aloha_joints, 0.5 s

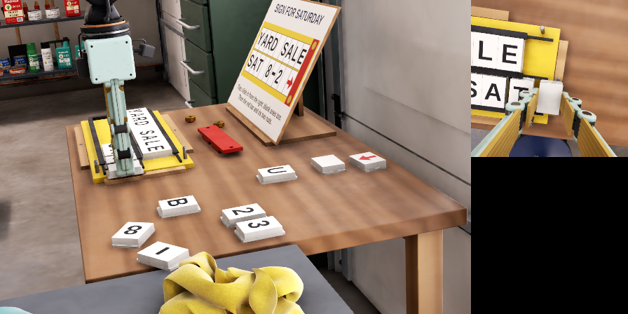R joints -2 40 121 -1 18 3, 675 25 42, 0 0 -100, 0 -100 0, 43. Torso joints 69. Camera 587 -1341 456, 21 93 -30, 96 -25 -9
[-0.041, 0.705, 2.116, -0.011, 0.321, 0.055, 0.25, 0.069]

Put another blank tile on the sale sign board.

[-0.113, 0.711, 2.110, -0.006, 0.322, 0.121, 0.19, 0.069]
